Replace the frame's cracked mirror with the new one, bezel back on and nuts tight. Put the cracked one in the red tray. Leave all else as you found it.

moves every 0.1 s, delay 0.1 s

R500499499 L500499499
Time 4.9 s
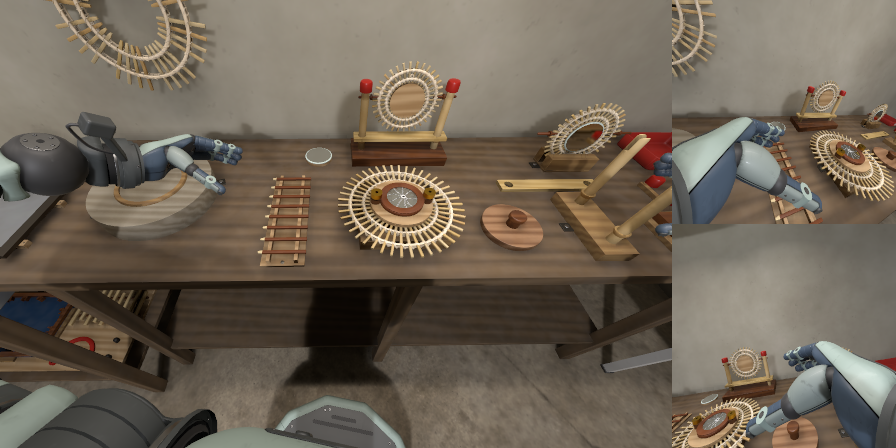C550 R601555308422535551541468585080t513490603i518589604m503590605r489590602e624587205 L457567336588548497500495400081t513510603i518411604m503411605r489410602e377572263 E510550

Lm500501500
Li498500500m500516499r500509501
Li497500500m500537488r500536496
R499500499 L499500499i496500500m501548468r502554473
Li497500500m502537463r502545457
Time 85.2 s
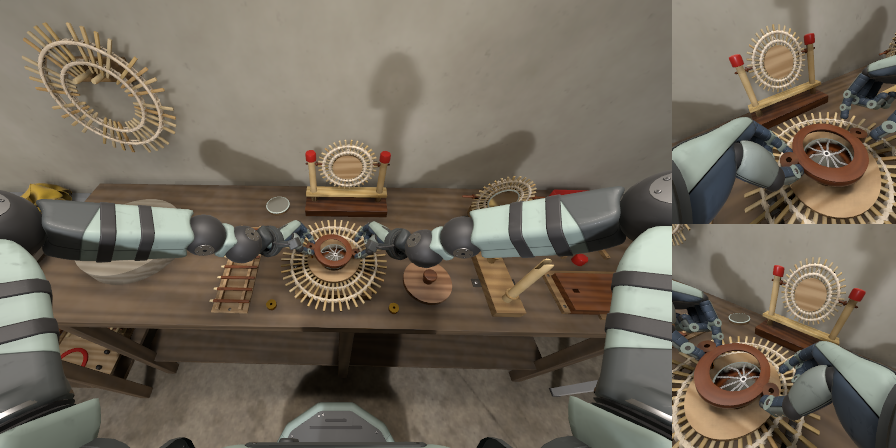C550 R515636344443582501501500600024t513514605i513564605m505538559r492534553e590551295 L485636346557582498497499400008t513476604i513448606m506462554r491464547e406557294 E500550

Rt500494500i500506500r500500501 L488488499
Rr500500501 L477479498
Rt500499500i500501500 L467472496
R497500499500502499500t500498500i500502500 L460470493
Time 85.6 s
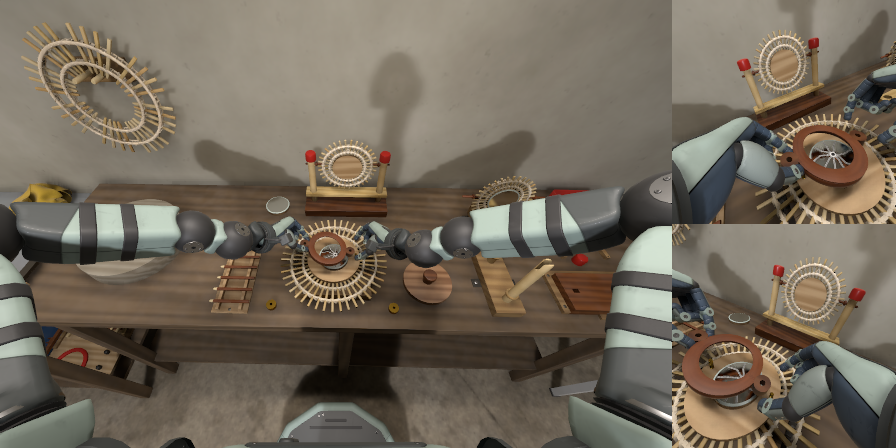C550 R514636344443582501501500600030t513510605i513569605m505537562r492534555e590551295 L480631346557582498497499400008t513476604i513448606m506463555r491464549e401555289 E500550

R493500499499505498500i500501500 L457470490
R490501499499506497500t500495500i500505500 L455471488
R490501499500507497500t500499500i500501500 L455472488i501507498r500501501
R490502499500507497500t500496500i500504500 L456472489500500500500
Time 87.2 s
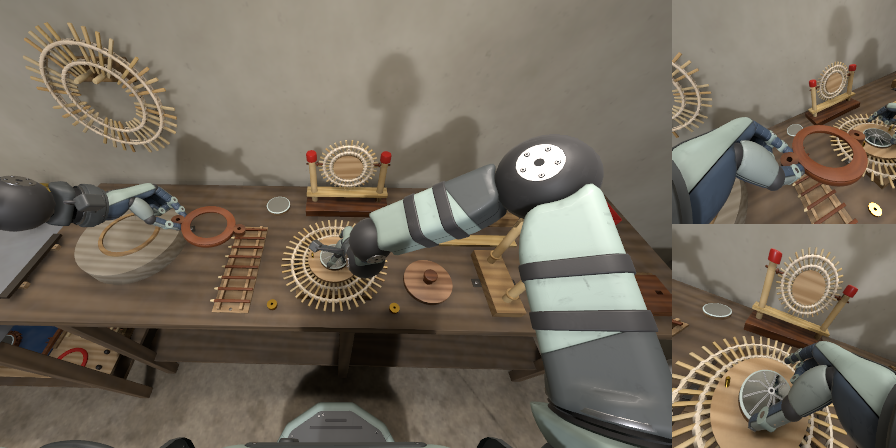C550 R501639345459590516534499594057t513492604i512587604m505537562r492534555e557548304 L426597334557582498497500400009t514477604i513448606m505462554r491464548e375565246 E500550

Lt500495499
hold
hold
hold
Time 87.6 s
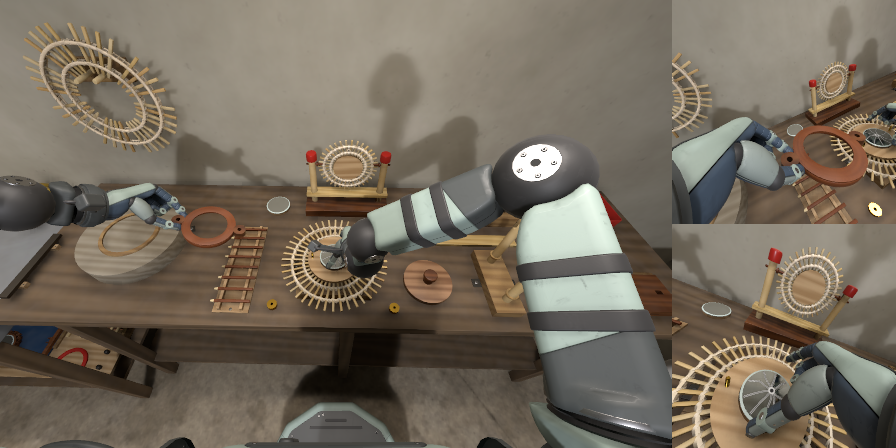C550 R501639345460590516534499594060t512490603i512589604m505537562r492534555e556548304 L426597334557582498497500400008t513477604i513449606m506463555r491464549e375565246 E500550

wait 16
R501500498
R501502498
R501505498
R501505499
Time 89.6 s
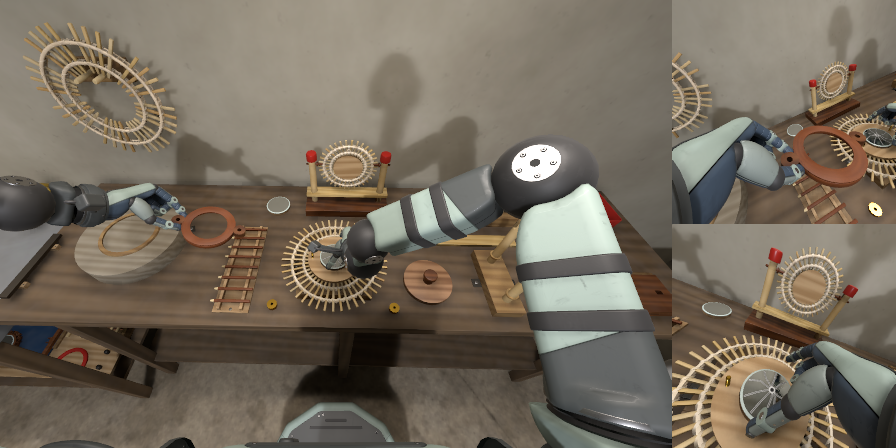C550 R501640345460590516534499594060t512490603i512589604m505537562r492534555e556548304 L426597334557582498497500400008t513477605i513449606m506463555r491464549e375565246 E500550

R501505499
R501505499500501501500
R501505499
R501505499500500500500
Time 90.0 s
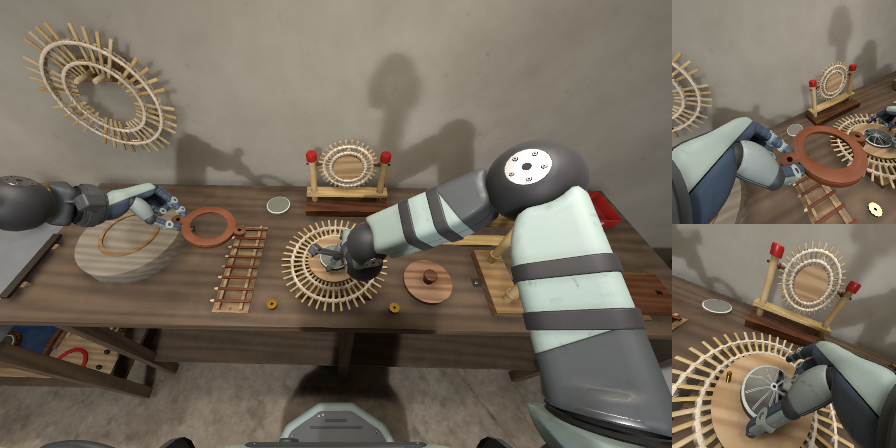C550 R501642345459590516534499594060t512490603i512589604m505537562r492534555e556550305 L426597334557582498497500400008t513477605i513449606m506463555r491464549e375565246 E500550

R501505499
R501505499
R501505499
R501505498
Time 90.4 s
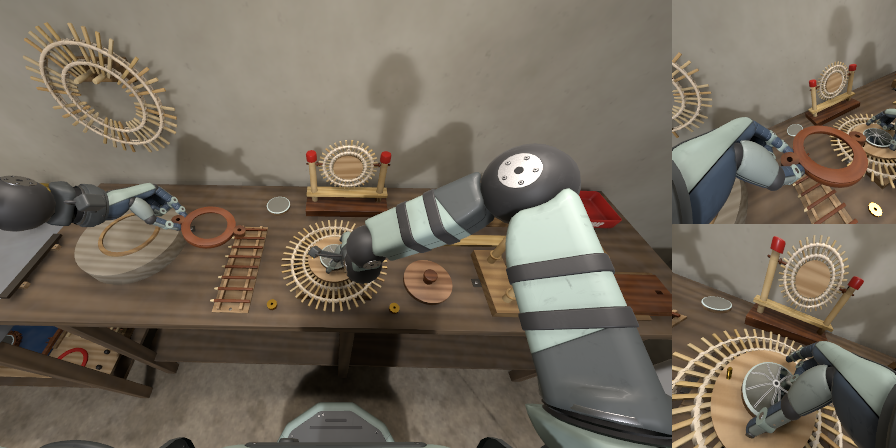C550 R501644345459590516534499594060t512490603i512589604m505537562r492534555e555551305 L426597334557582498497500400008t513477605i513449606m506463555r491464549e375565246 E500550

R501505498
R501505499
R501505499
R501505499
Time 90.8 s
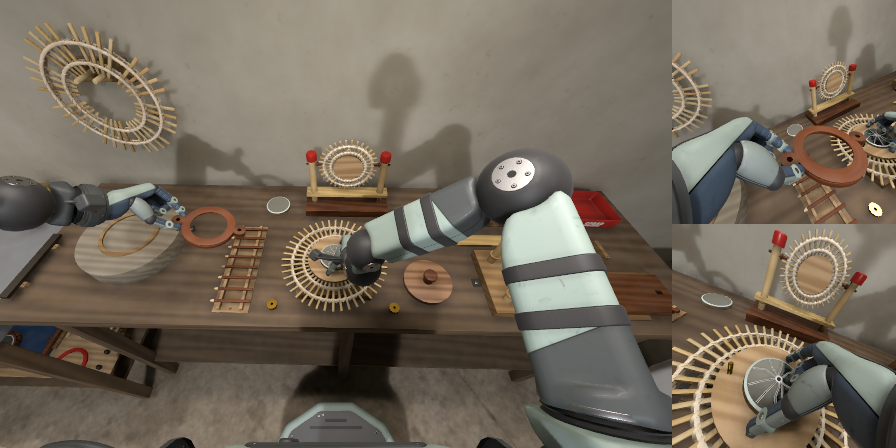C550 R501647345459590516534499594061t513489603i512589604m505537562r492534555e555553306 L426597334557582498497500400008t513477605i513449606m506463555r491464549e375565246 E500550

R501499499
hold
R500499499 Lt502495499i500506498m500500501r500501501
hold
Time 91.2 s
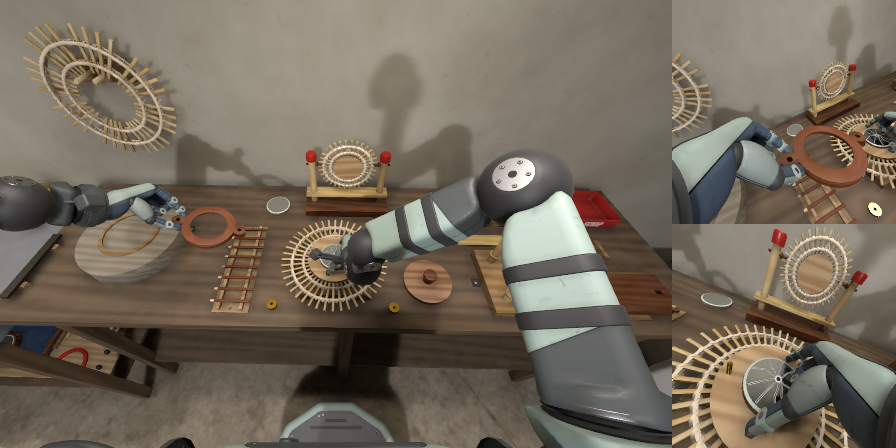C550 R501647345459590515534500594061t513489603i513589604m505537562r492534555e555553306 L426597334557582498497500400008t513477605i513449606m506463555r491464549e375565246 E500550

hold
hold
Rt500504501i500491502
R501499499t500505502i500489502
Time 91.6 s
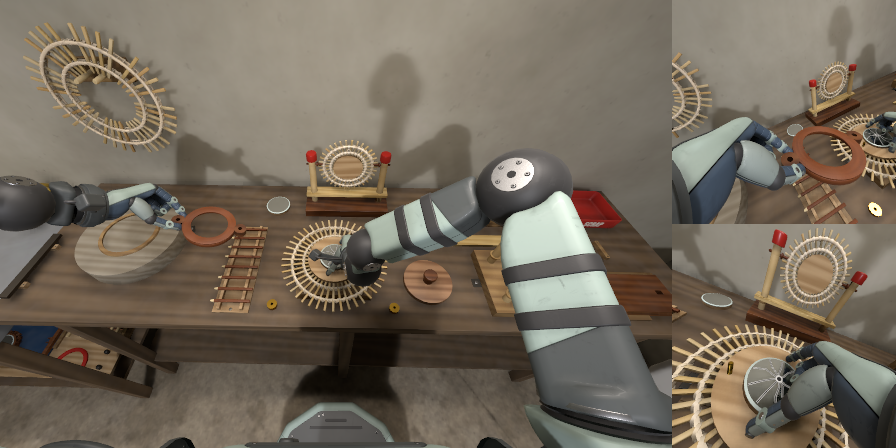C550 R501647345459590516534499594061t513489603i513589604m505537562r492534555e555553306 L426597334557582498497500400008t515477605i513449606m506463556r491465550e375565246 E500550

Lt500494499
Rt500507501i500493501
Rt500505500i500499500
Rt499505500
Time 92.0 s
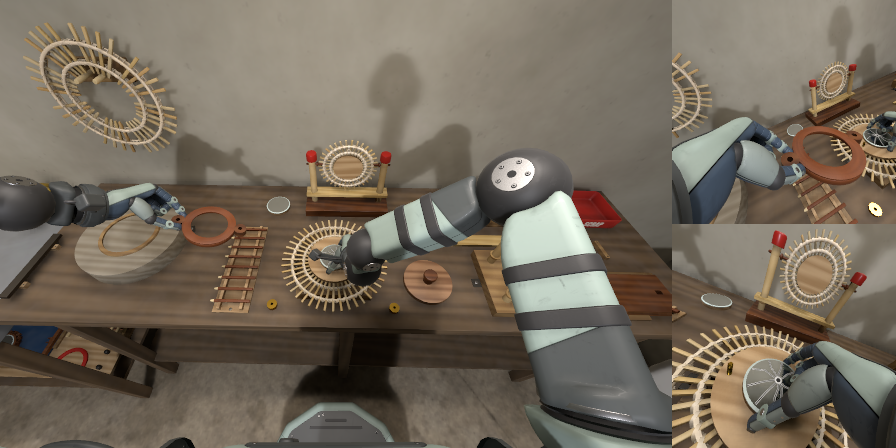C550 R501647345459590516534499594052t514493604i513580605m505537562r492534555e555553306 L426597334557582498497500400008t514477605i513449606m506463556r491465550e375565246 E500550

Rt499506500
Rt499508500 Lt499495498
Rt499508501
Rt499504501i500496501
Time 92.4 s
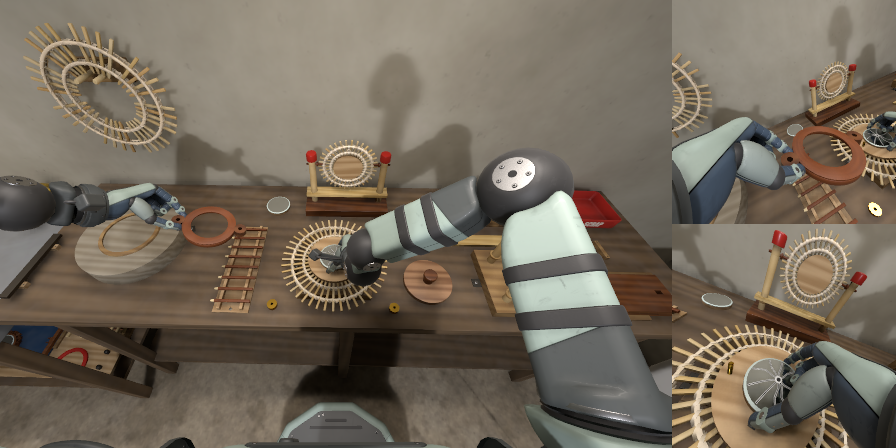C550 R501647345459590515534499594051t514496604i513582605m505537562r492534555e555553306 L426597334557582498497500400008t514477605i513449606m506463556r491465550e375565246 E500550

R501500500t498507501i500491501m500500499r500500499
Rt498511501i500487501m500500497r500500497
hold
Rt499512501i500490501m500500497
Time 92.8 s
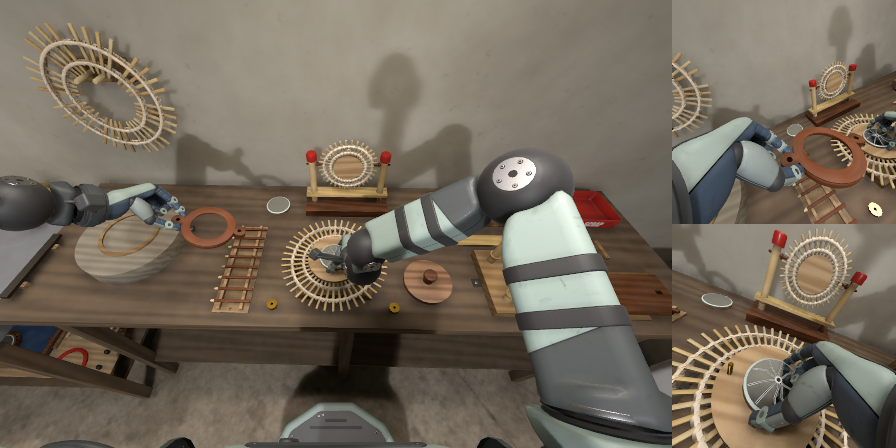C550 R501646345459590515534499594049t514496604i513580605m505537561r492534554e555553306 L426597334557582498497500400009t513477604i513449606m506463556r491465550e375565246 E500550

R501499499m500500497r500500498
Rr500500498
hold
Rm500500497r500500498
hold
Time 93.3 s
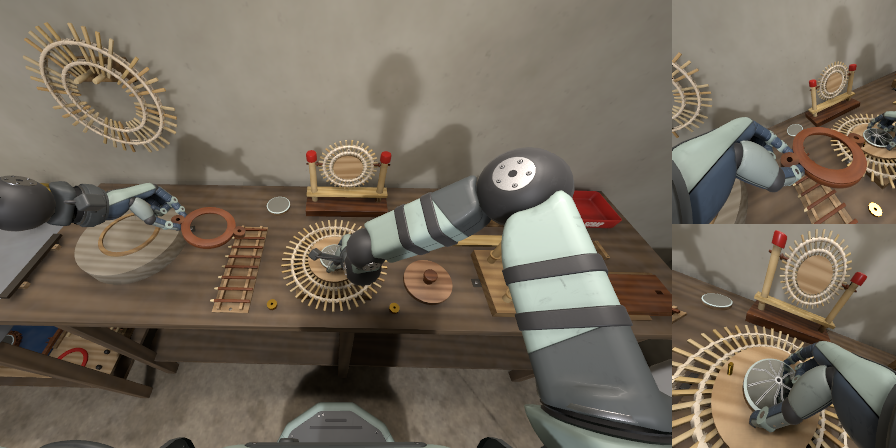C550 R501646345459590516534499594049t513497604i512580605m505537557r492534551e555553306 L426597334557582498497500400009t513477604i513449606m506463556r491465550e375565246 E500550

hold
Rm500501498r500501498
hold
R502500499
hold
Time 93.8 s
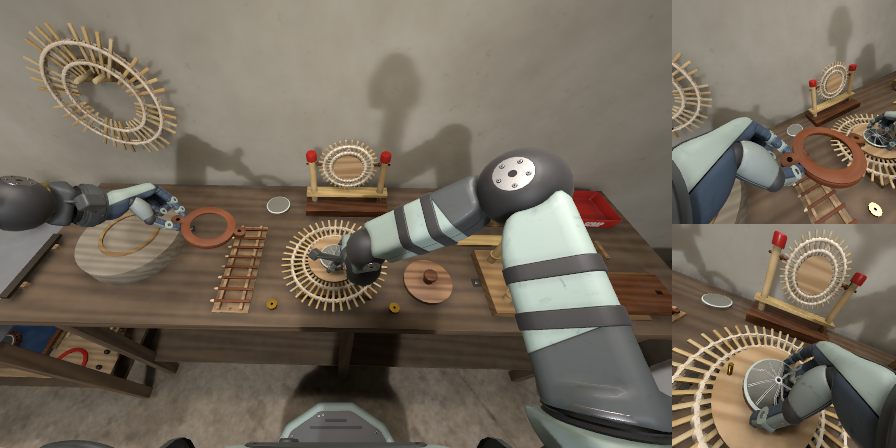C550 R501646345459590516534499594049t513497604i512580605m505538553r492535548e555553306 L426597334557582498497500400009t513477604i513449606m506463556r491465550e375565246 E500550

Rr500501499
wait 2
R501495499
R501489499
R501482499
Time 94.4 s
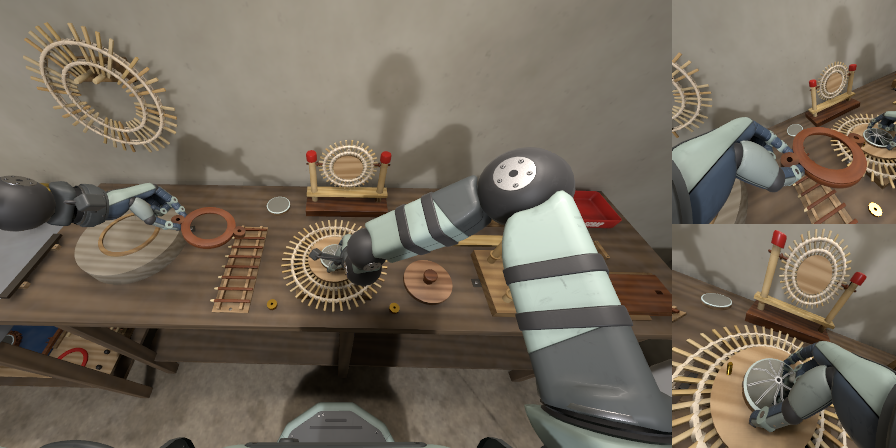C550 R501645345459590516534499594049t513497604i512580605m505538553r492536547e555551305 L426597334557582498497500400009t513477604i513449606m506463556r491465550e375565246 E500550

R501475498
R503465499
R507457498
R517456497
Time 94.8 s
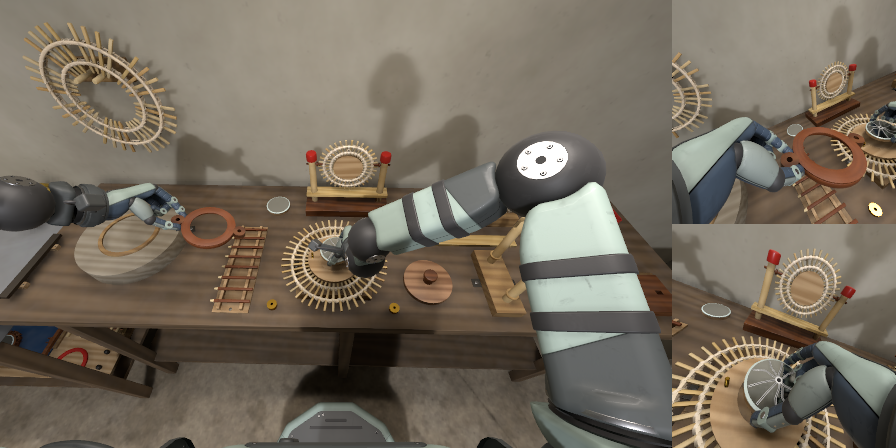C550 R502633345459590516534499594049t513497604i512580605m505538553r492536547e559541301 L426597334557582498497500400009t513477604i513449606m506463556r491465550e375565246 E500550

R528460495
R537465494
R542470493e548486477
R543472493e549491474
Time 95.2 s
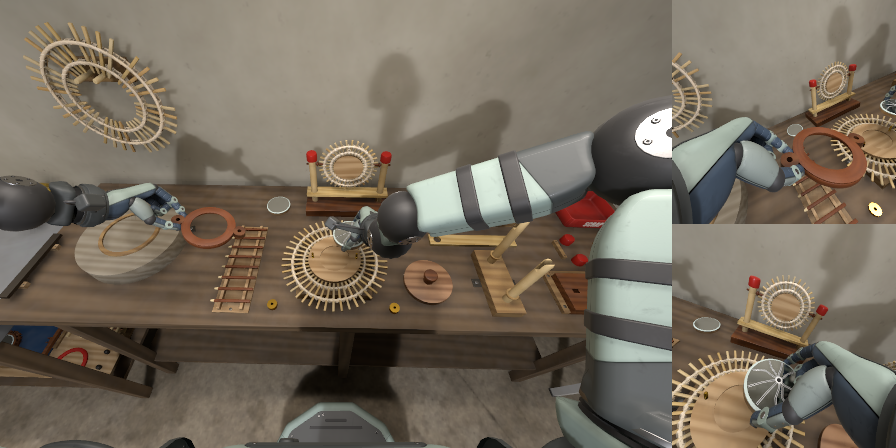C550 R512619343459590516534499594049t513497604i512580605m505538553r492536547e571533294 L426597334557582498497500400009t513477604i513449606m506463556r491465550e375565246 E500550

R542472493e548494470
R542471493
R542471493
R539474493
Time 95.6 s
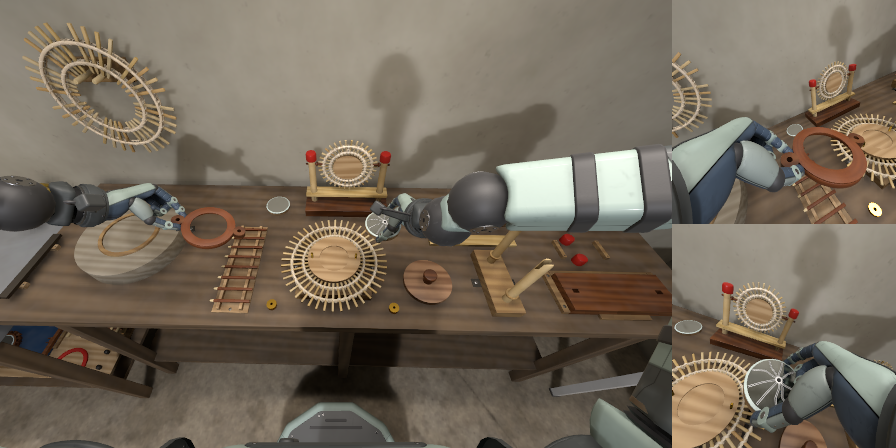C550 R529607341459590516534499594049t513497604i512580605m505538553r492536547e591530281 L425597334557582498497500400009t513477604i513449606m506463556r491465550e375565246 E500550

R535477494
R527483496t502511501
R517488498
R509494499
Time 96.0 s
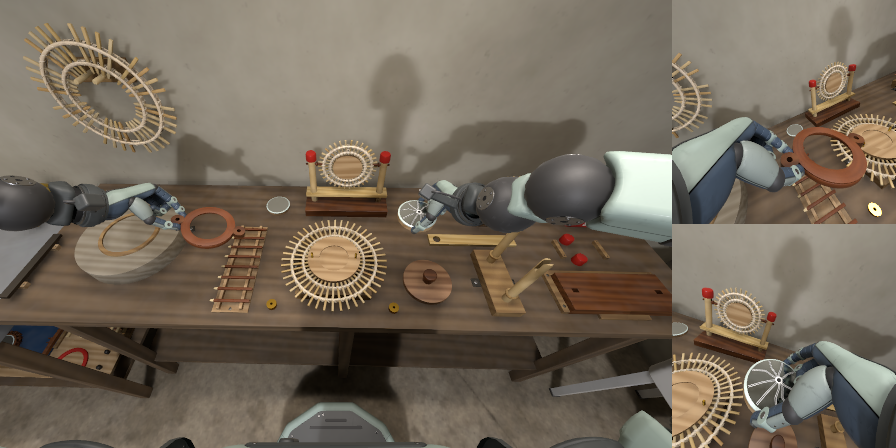C550 R543598339459590516534499594049t513497604i512580605m505538553r492536547e604531268 L425596334557582498497500400009t513477604i513449606m506463556r491465550e375565246 E500550

R504497499
hold
hold
hold
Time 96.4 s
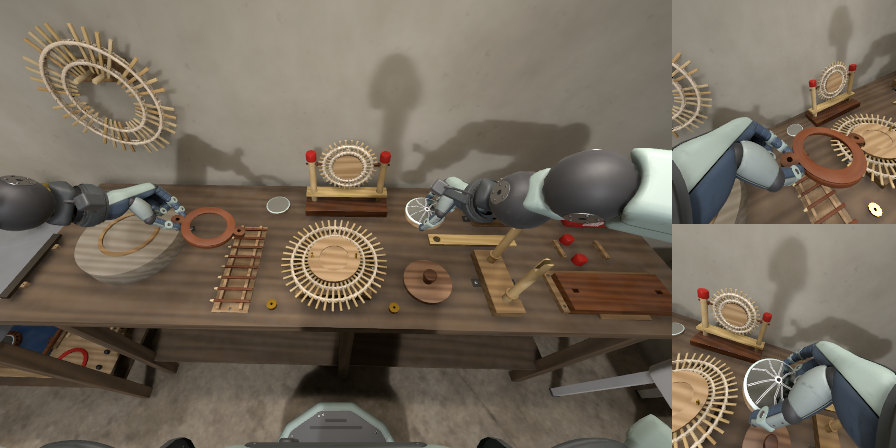C550 R546596338459590516534499594049t514497604i512580605m505538553r492536547e607532266 L425597334557582498497500400009t513477604i513449606m506463556r491465550e375565246 E500550

B500498500
B501491500
Rt499511501 B502482500
B504472500
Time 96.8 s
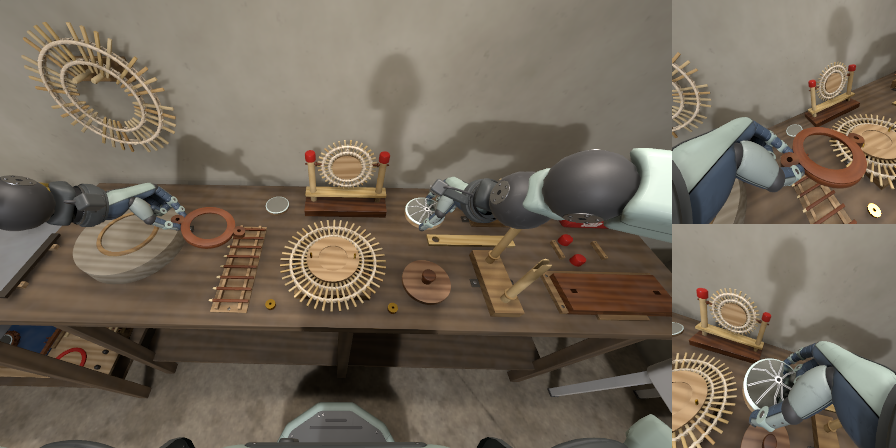C550 R546596338460590516534499594049t514497604i512580605m505538553r492536547e607532266 L426597334558582498497500400009t513477604i513449606m506463556r491465550e375565246 E500550

B505462500
B506453500
B506447501
B507441501
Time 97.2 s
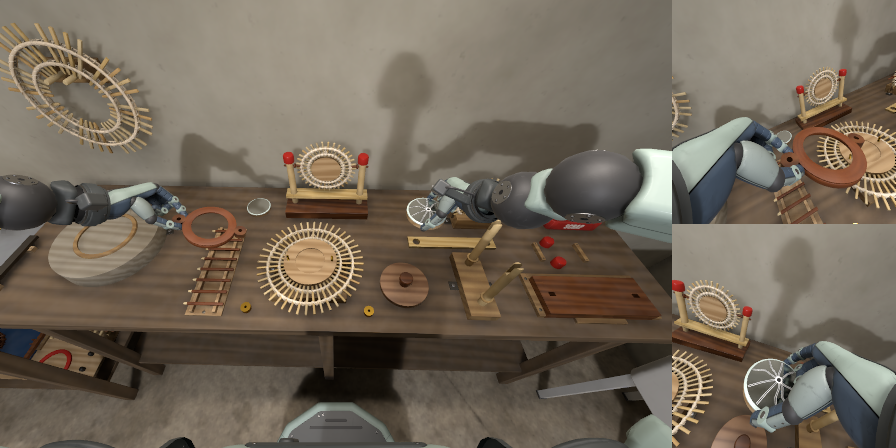C550 R547596338459590516534499594049t513497604i512580605m505538553r492536547e607532266 L426596334557582498497500400009t513477604i513449606m506463556r491465550e375565246 E500550

B508437500
B509432500
B509431500
B508430500
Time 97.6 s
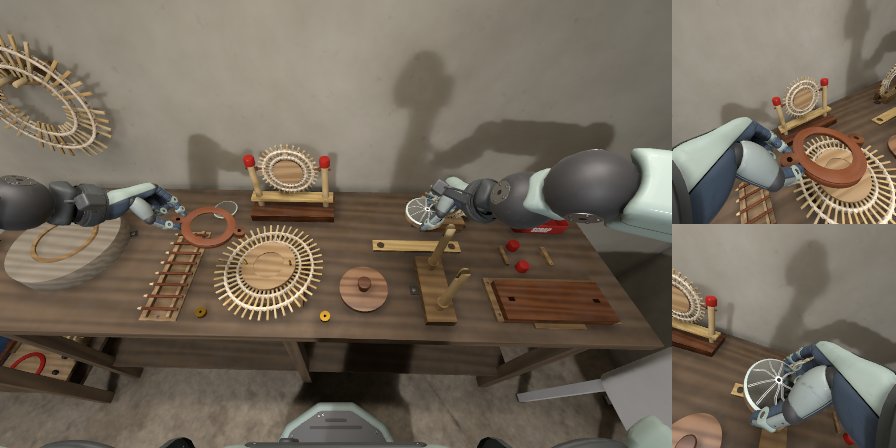C550 R546596338459590516534499594049t513497604i512580605m505538553r492536547e603532266 L426597334557582498497500400009t513477604i513449606m506463556r491465550e372565246 E500550

B508431500
B508433501
B508437501
B508441500
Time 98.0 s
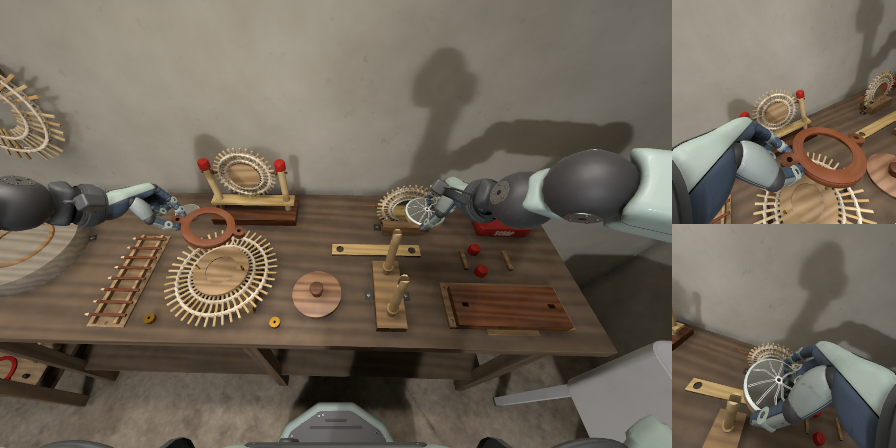C550 R546596338459590516534499594049t513497604i512580605m505538553r492536547e602532266 L425596334557582498497500400009t513477604i513449606m506463556r491465550e371565246 E500550

B507448500
Rt501511501 B506455500
B504463500
B503472500
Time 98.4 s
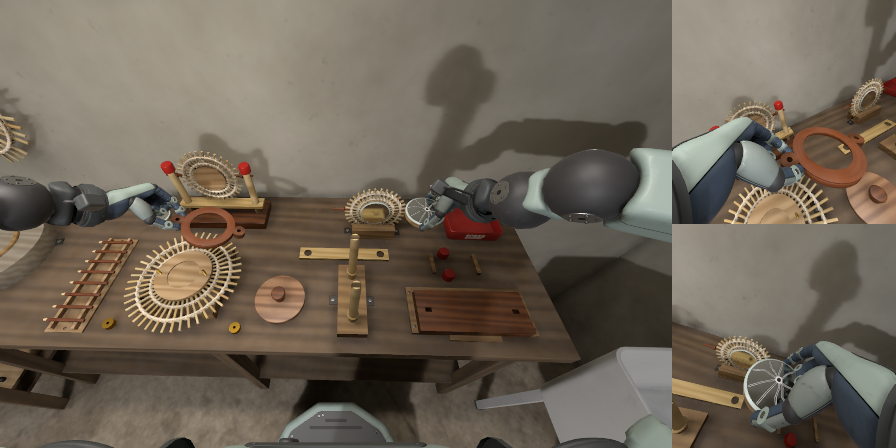C550 R546596338459590516534499594049t513497604i512580605m505538553r492536547e603532266 L425596334557582498497500400009t513477604i513449606m506463556r491465550e372565245 E500550

B502482500
B501491500
hold
hold
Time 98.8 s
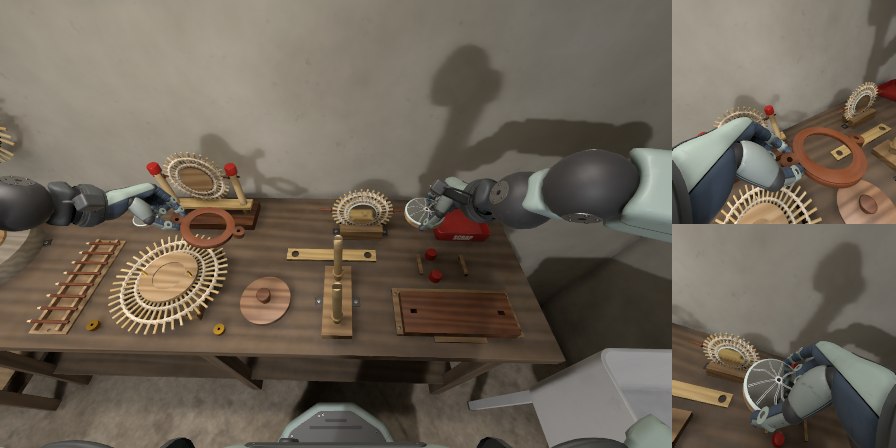C550 R545596338459590516534499594049t513497604i512580605m505538553r492536547e605532266 L425596334557582498497500400009t513477604i513449606m506463556r491465550e374566246 E500550

hold
hold
hold
hold
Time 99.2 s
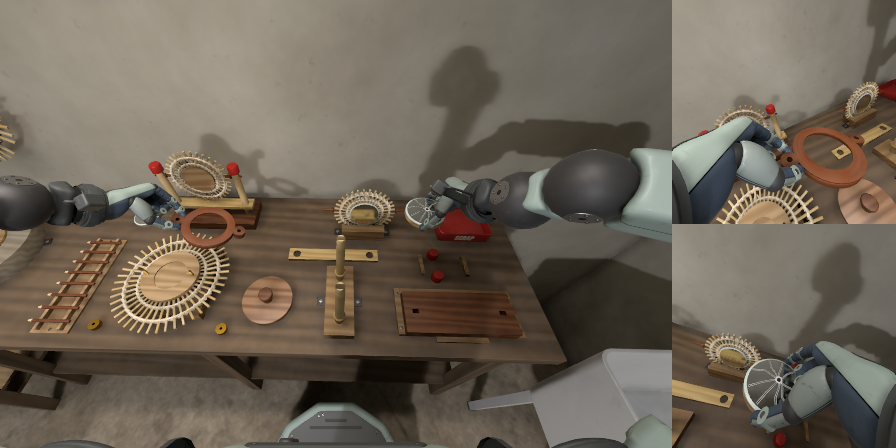C550 R546596338459590516534499594049t513497604i512580605m505538553r492536547e607532266 L425597334557582498497500400009t513477604i513449606m506463556r491465550e375565246 E500550

hold
hold
R505500504500501500500
R513502510500502500500
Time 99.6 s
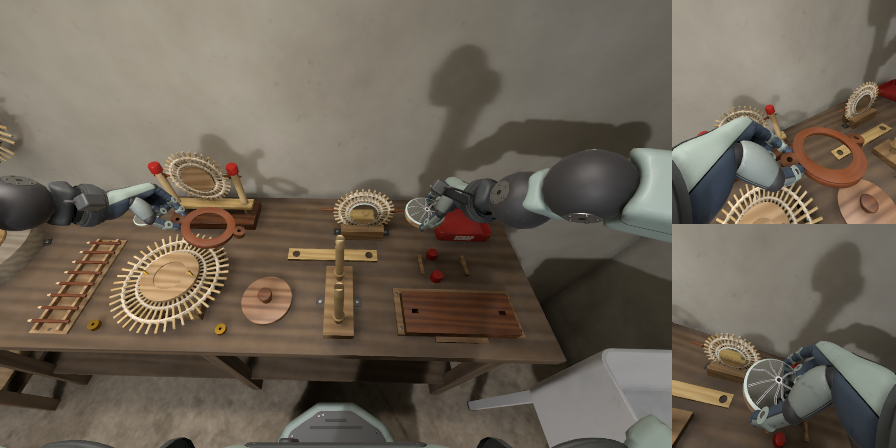C550 R546596338459590516534499594049t513497604i512580605m505538553r492536547e606532266 L425597334557582498497500400009t513477604i513449606m506463556r491465550e375565246 E500550

R522504519500504500500
R530505526500506500500
R535506531500507500500
R537507533501508500500
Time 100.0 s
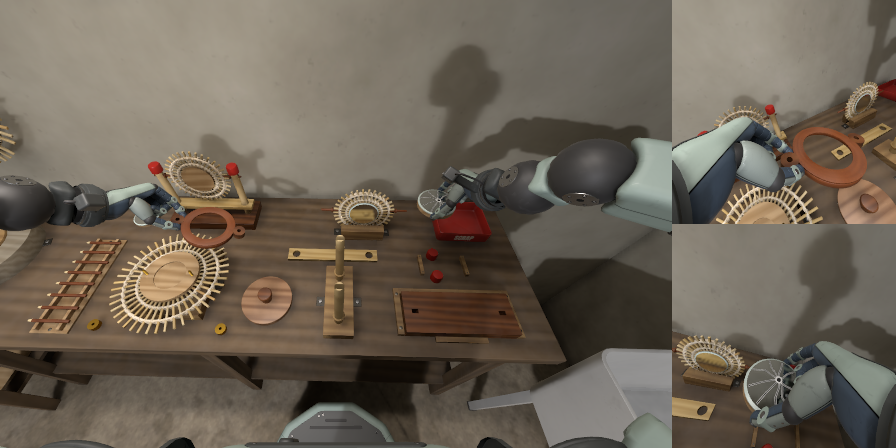C550 R558598350461590519542499591049t513497604i512580605m505538553r492536547e608536268 L425596334557582498497500400009t513477604i513449606m506463556r491465550e375565246 E500550

R538507533501508500500
R538506534501507500500
R538506534500507500500
R537507534500508500500
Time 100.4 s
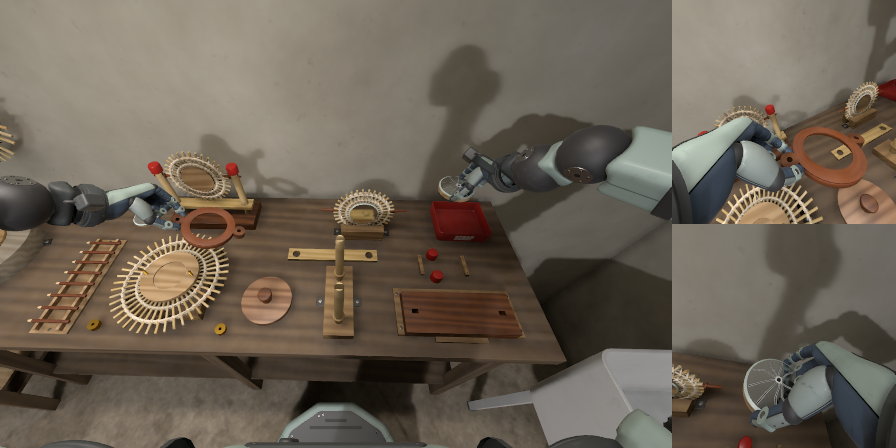C550 R572601363462590523550499587049t513497604i512580605m505538553r492536547e608539271 L425596334557582498497500400009t513477604i513449606m506463556r491465550e375565246 E500550

R537507534501508500500
R536509533501508500500
R534516531501507499500
R530524527500506499500
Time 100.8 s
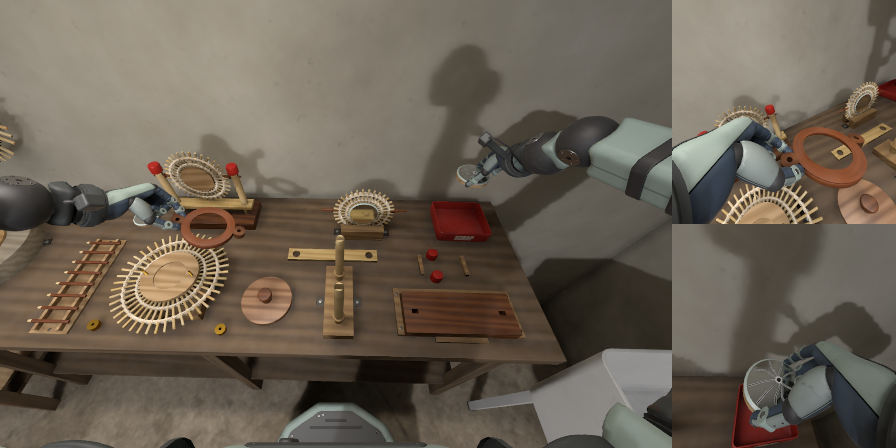C550 R587605378465590527560499580049t513497604i512580605m505538553r492536547e605542278 L425596334557582498497500400009t513477604i513449606m506463556r491465550e375565246 E500550

R523535520500505500500
R515544513
R508549505501502500500
R503548500e499528511
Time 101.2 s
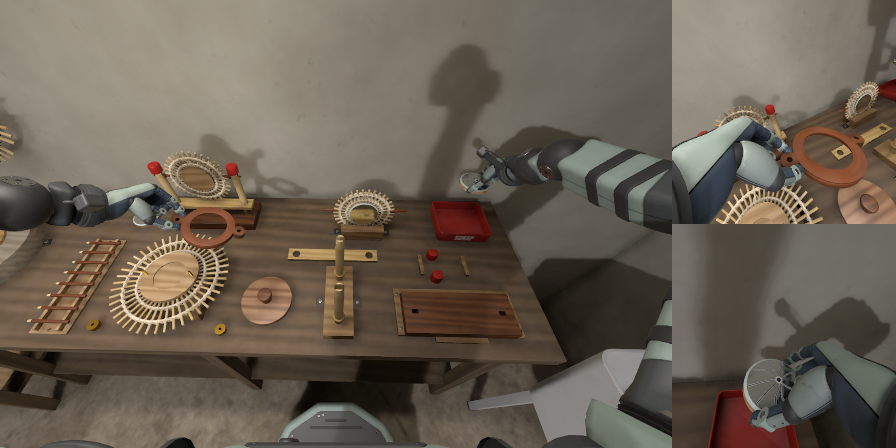C550 R596622386467590528564500577049t513497604i512580605m505538553r492536547e602551286 L425596334557582498497500400009t513477604i513449606m506463556r491465550e375565245 E500550

R500541498e499526509
R500534498
R499522499
R500514498
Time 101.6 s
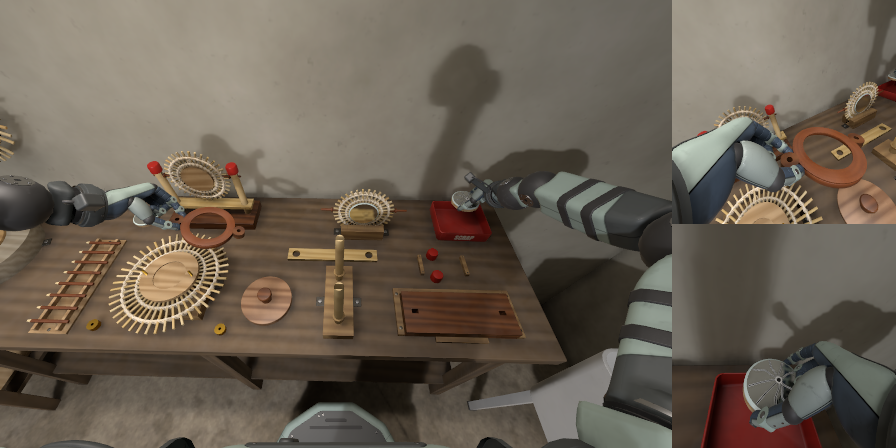C550 R596639386467590529565499576049t513497604i512580605m505538553r492536547e601562291 L425596334557582498497500400009t513477604i513449606m506463556r491465550e375565245 E500550

R500508498
R501506498
R500503499
hold
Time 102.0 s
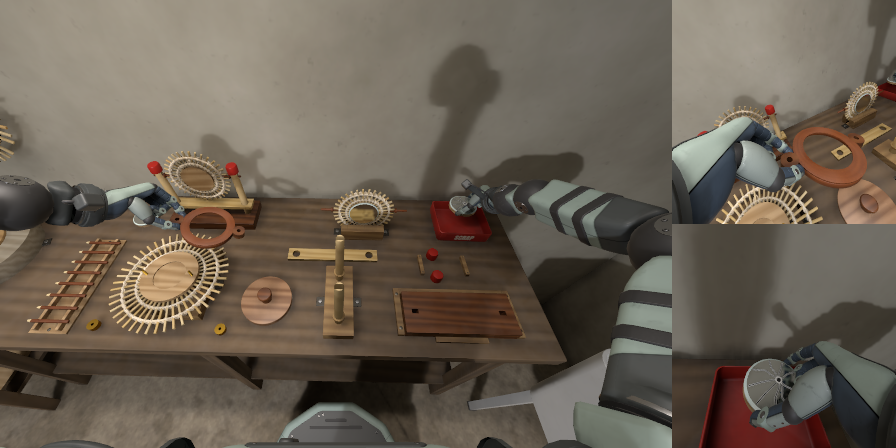C550 R596642386467590529565499576049t513497604i512580605m505538553r492536547e601564291 L425596334557582498497500400009t513477604i513449606m506463556r491465550e375565246 E500550

R500500499
hold
hold
hold
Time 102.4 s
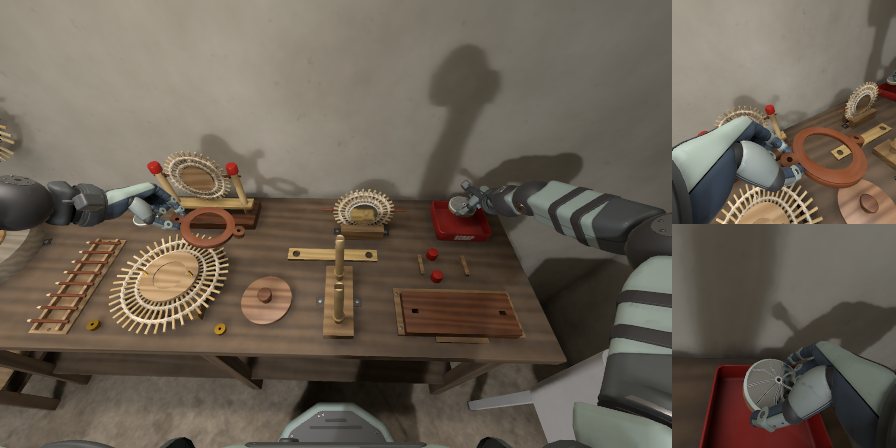C550 R596642386467590529565499576049t513497604i512580605m505538553r492536547e601564291 L425596334557582498497500400009t513477604i513449606m506463556r491465550e375565246 E500550

hold
hold
R500498498
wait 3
R498507500502500501500
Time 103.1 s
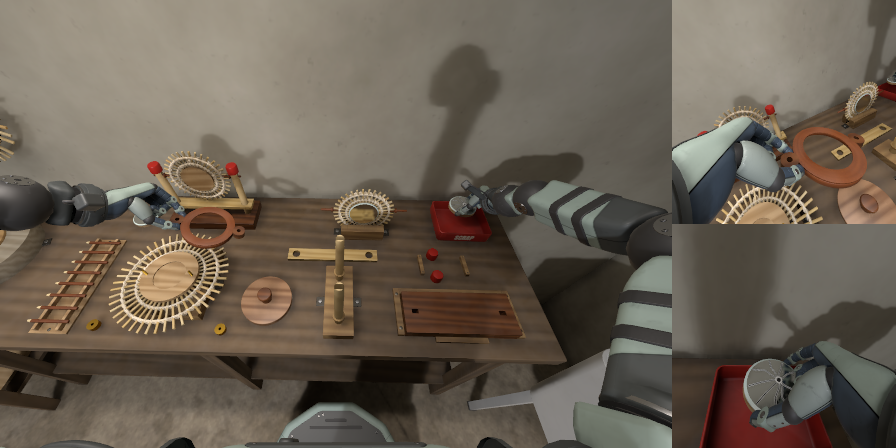C550 R596642386467590529565499576049t513497604i512580605m505538553r492536547e601564291 L425596334557582498497500400009t513477604i513449606m506463556r491465550e375565246 E500550

R497515500503500502500
R498523500
R499525500
R500523499501500500500
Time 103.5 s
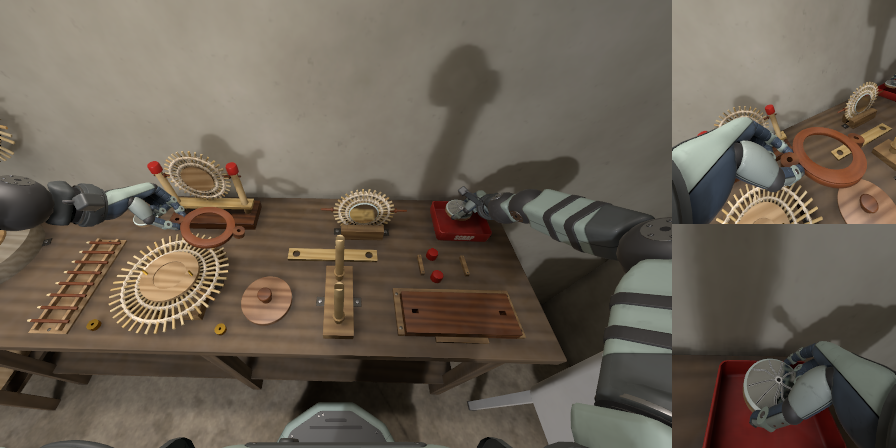C550 R595648386466589531565498576049t513497604i512580605m505538553r492536547e600568292 L425596334557582498497500400009t513477604i513449606m506463556r491465550e375565246 E500550

R500517498
R500512498
R500508498
hold
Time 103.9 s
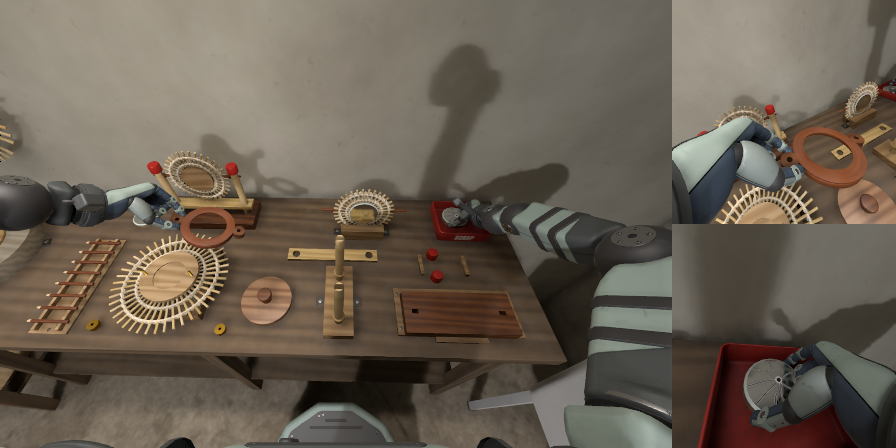C550 R595656386466588532565497576049t513497604i512580605m505538553r492536547e599573294 L425596334557582498497500400009t513477604i513449606m506463556r491465550e375565245 E500550

hold
hold
R500500499t500505501i500495501
Rt499500500i500499500
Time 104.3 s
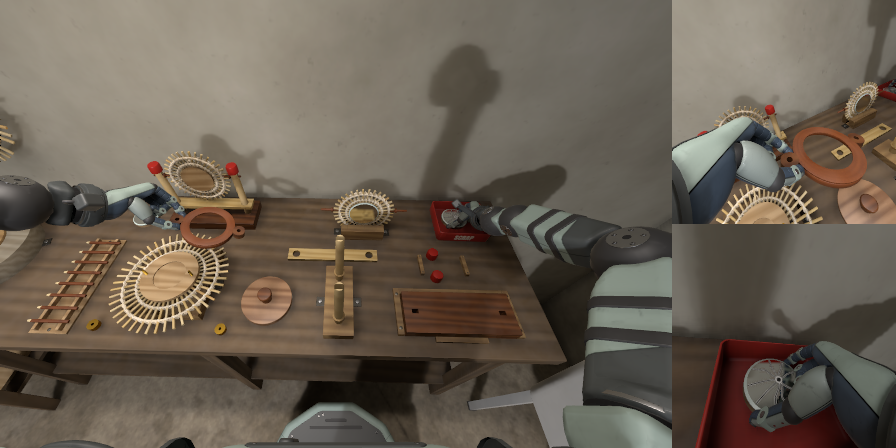C550 R595657386466588532565498576049t514497604i512580605m505538553r492536547e599574294 L425596334557582498497500400009t513477604i513449606m506463556r491465550e375565246 E500550

Rt500499500i500501500
hold
Rt500499500i500501500
Rt500499500i500501500
Rt500497500i500503500
hold
Rt499499500i500501500m500499504r500499504
Rt499501501m500500505r500498505
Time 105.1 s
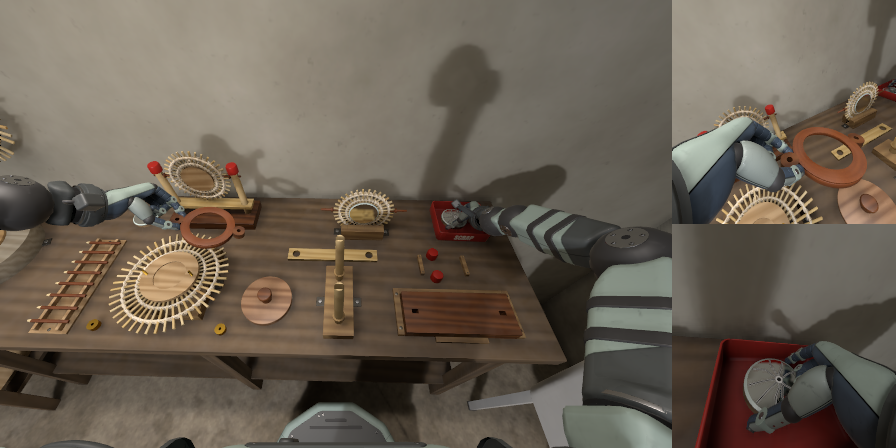C550 R595657386466588532565498576056t514492604i512585605m505538553r492536547e598574294 L425596334557582498497500400009t513477604i513449606m506463556r491465550e375565246 E500550

Rt499499500i500501500m500500505r500498506
R501499499i501502500m500500505r500499504
Rt500499500m500499504r500500503
Rm500499504r500500502
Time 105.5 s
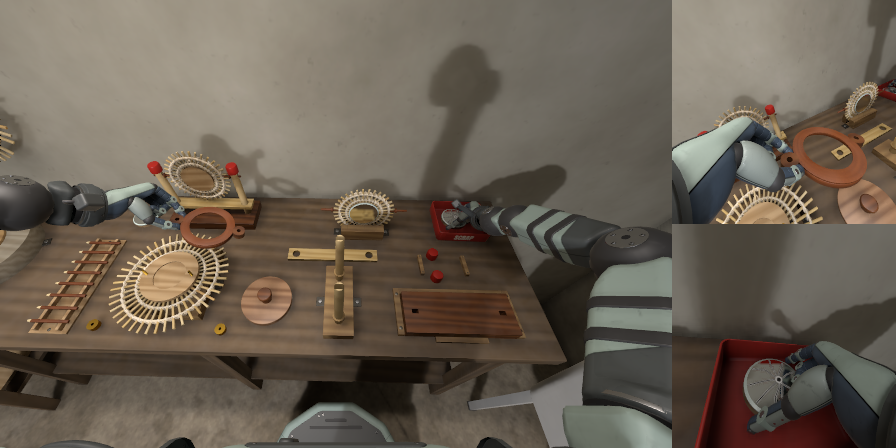C550 R595657386466588532565497576057t513492604i512587605m505537560r492534554e598574294 L425596334557582498497500400009t513477604i513449606m506463556r491465550e375565246 E500550

R500498499t500499500i500501500m500500502
R500497499
R500490499t500498499i500502499
R501482498
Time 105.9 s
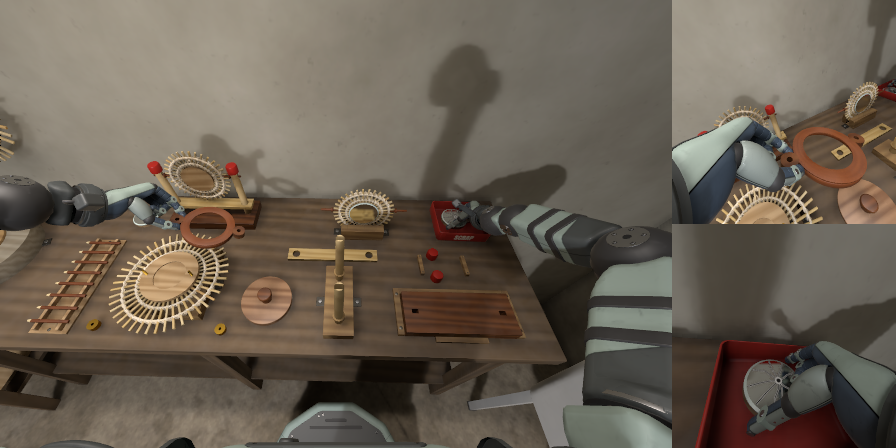C550 R595657386466588532565498576058t512491604i513587605m505537562r492534555e598574294 L425596334557582498497500400009t513477604i513449606m506463556r491465550e375565246 E500550

R501474499
R500470499
R500463499
R500455499
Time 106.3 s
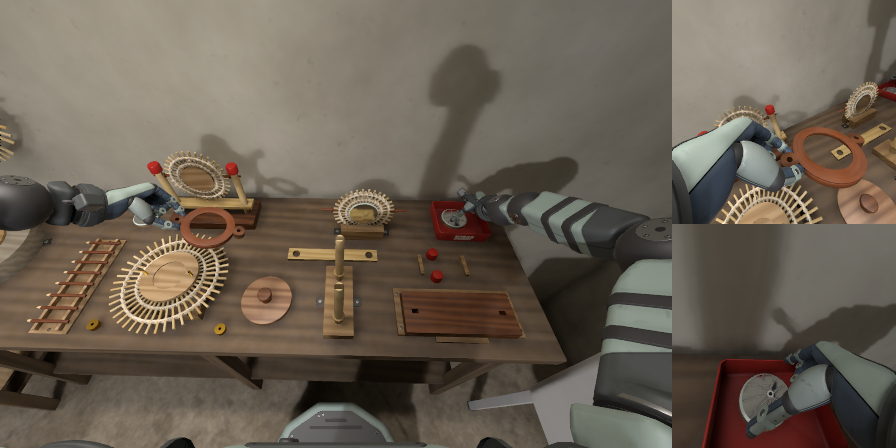C550 R595646386466588532565497576059t513489603i513585605m505537562r492534555e600567292 L425596334557582498497500400009t513477604i513449606m506463556r491465550e375565246 E500550

R501448499
R500446499e504475490
R499446499
R495446498500499500500
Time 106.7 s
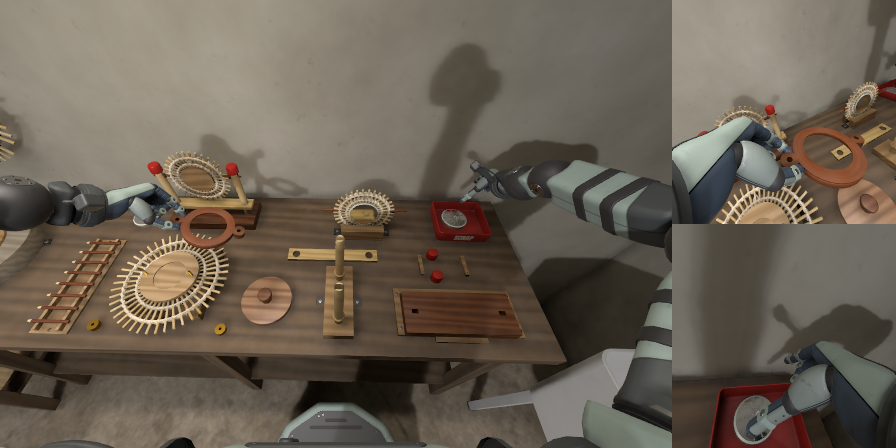C550 R595625386466588532565497576059t513489603i513585605m505537562r492534555e603556288 L425597334557582498497500400009t513477604i513449606m506463556r491465550e375566246 E500550

R485450497500498500500
R472457495499496500500
R461468493499495499500
R453480491499494499500
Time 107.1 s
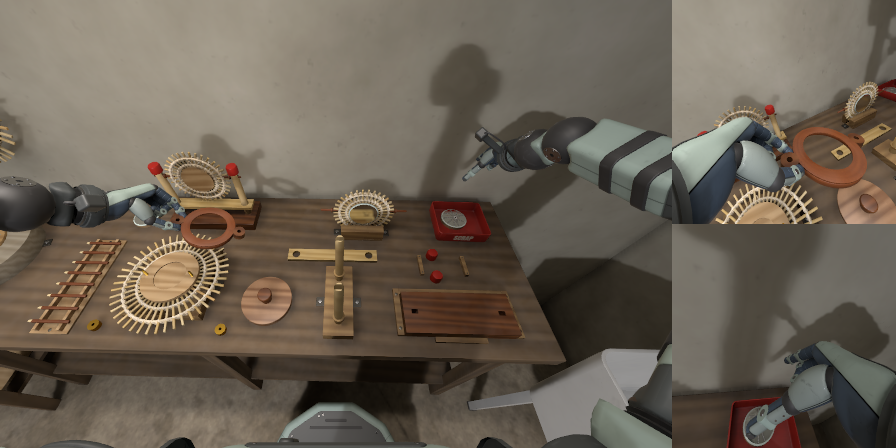C550 R587605385465588530562498579059t513489603i513585605m505537562r492534555e601546284 L425597334557582498497500400009t513477604i513449606m506463556r491465550e375566246 E500550

R449489491500493500500
R448493491499493500500
R448494490499494500500
R447494490500493500500e481493509
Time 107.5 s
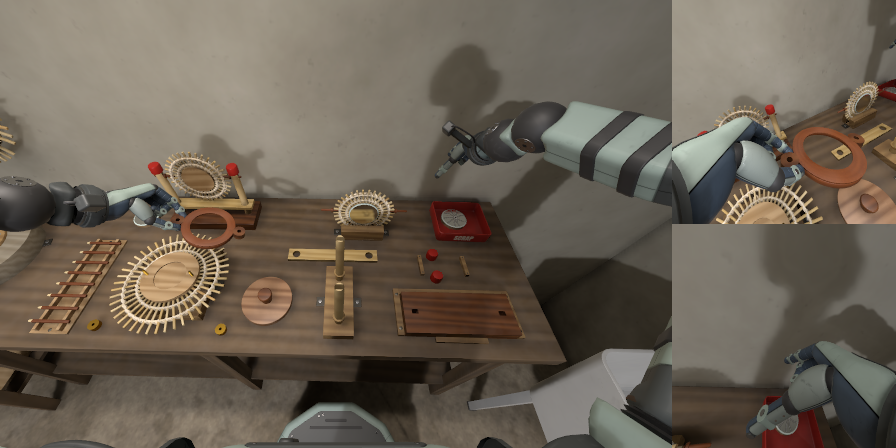C550 R565601382463589526554498584059t513489603i513586605m505537562r492534555e596540285 L425597334557582498497500400009t513477604i513449606m506463556r491465550e375566246 E500550

R448495490500493500500e480495510
R448495490499493500500e477495511
R448494490499493500500
R449495491499494500500
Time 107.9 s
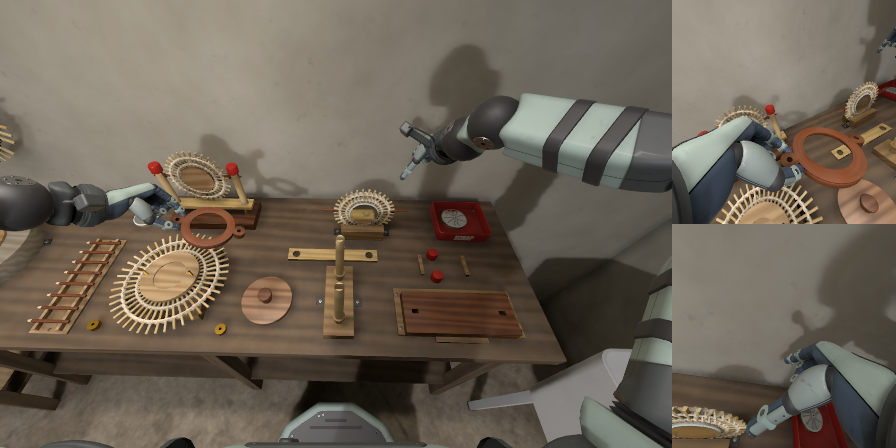C550 R540598377461590521544499590059t513489603i513586605m505537562r492534555e585535290 L425596334557582498497500400009t513477604i513449606m506463556r491465550e375565246 E500550

R450494491500494500500
R453495491500494500500
R461495492500494500500
R473497494499496500500
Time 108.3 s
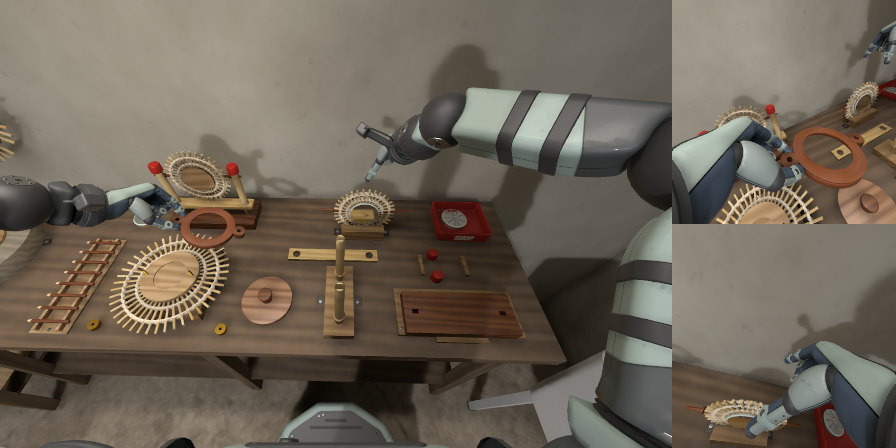C550 R520596374459590517536499593059t513489603i513586605m505537562r492534555e574532293 L425596334557582498497500400009t513477604i513449606m506463556r491465550e375565246 E500550

R485497496500498500500
hold
hold
hold
